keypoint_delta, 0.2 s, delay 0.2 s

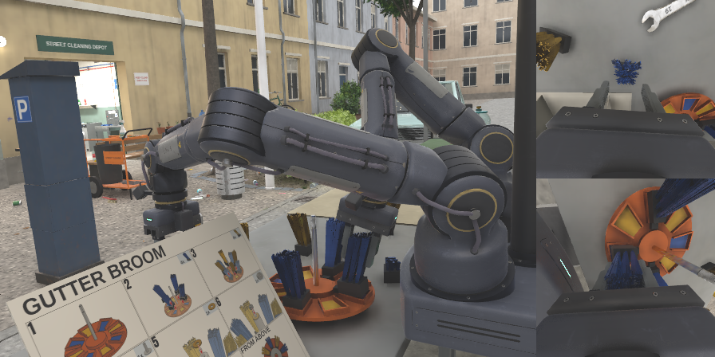R 166 339 899, -21 97 13, -83 -24 50, 44. L -208 324 882, 0 100 0, 62 0 79, 58. Base. Camera 473, -1 18 98, 100 6 0

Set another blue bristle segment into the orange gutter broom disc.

R513509492469494518501497499 L500500500 B500500500
